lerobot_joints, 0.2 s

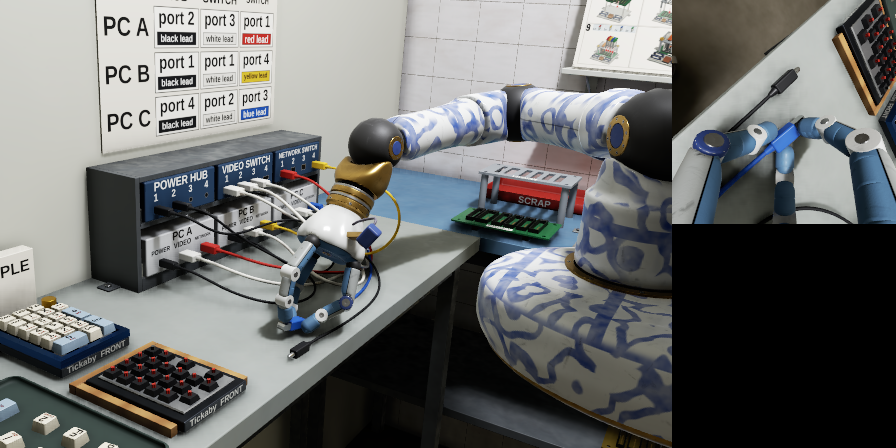R joints 51 92 82 130 -93 49 53, 404 223 21, 5 60 -80, 90 33 30, 21, tips 0 -15 146, 20 12 146, -13 9 146. Torso joints 513. Base. Camera -35 862 383, 50 -82 -29, -84 -54 6
{"j1.pos": 50.8, "j2.pos": 92.5, "j3.pos": 81.9, "j4.pos": 130.2, "j5.pos": -92.8, "j6.pos": 48.9, "j7.pos": 52.9, "grip.pos": 14, "thumb_x.pos": 0.0, "thumb_y.pos": -15.5, "thumb_z.pos": 145.9, "index_x.pos": 20.2, "index_y.pos": 11.8, "index_z.pos": 146.0, "middle_x.pos": -13.4, "middle_y.pos": 8.7, "middle_z.pos": 145.7, "t1.pos": 512.8, "forward.pos": 0.0, "left.pos": 0.0, "turn_left.pos": 0.0}

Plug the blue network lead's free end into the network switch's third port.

{"j1.pos": 58.2, "j2.pos": 99.2, "j3.pos": 79.8, "j4.pos": 131.3, "j5.pos": -92.0, "j6.pos": 42.6, "j7.pos": 43.8, "grip.pos": 13, "thumb_x.pos": 0.0, "thumb_y.pos": -13.3, "thumb_z.pos": 146.2, "index_x.pos": 19.6, "index_y.pos": 11.5, "index_z.pos": 145.6, "middle_x.pos": -12.3, "middle_y.pos": 7.4, "middle_z.pos": 145.0, "t1.pos": 509.5, "forward.pos": 0.0, "left.pos": 0.0, "turn_left.pos": 0.0}
